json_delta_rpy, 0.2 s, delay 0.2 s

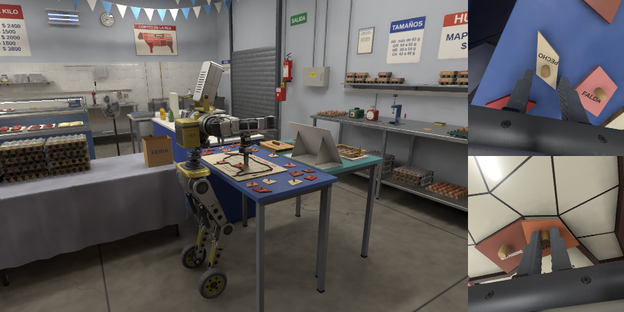R 281 -138 49, 0 0 -100, -20 -98 0, 12. L 398 484 52, 0 0 -100, 34 -94 0, 34. Base. Camera -660 -1717 629, 46 85 -27, 88 -48 -2

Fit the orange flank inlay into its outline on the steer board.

{"right": {"position": {"x": -0.6, "y": 1.5, "z": -6.1}, "rotation": {"roll": 0.0, "pitch": 0.0, "yaw": -0.3}, "grip": 0.00}, "left": {"position": {"x": 0.2, "y": 0.6, "z": -11.5}, "rotation": {"roll": 0.0, "pitch": 0.4, "yaw": 0.0}}}
